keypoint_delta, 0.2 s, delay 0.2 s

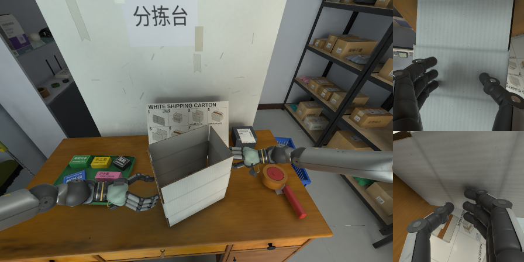R 122 588 489, -93 34 13, -33 -94 5, 14, tips 0 -17 145, 23 18 147, 0 15 147, -23 15 147. L -164 571 339, 88 39 27, -29 0 96, 70, tips 0 45 144, 23 -43 147, 0 -43 147, -23 -43 147. Base. Head -11 40. Camera 718, 0 65 76, 100 0 0

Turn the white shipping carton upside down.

R505501501503506499498493499t500495500i500513502m500505500r500505500 L494500496498500508503500493t500506501i500495500m500495500r500497501 B500500500
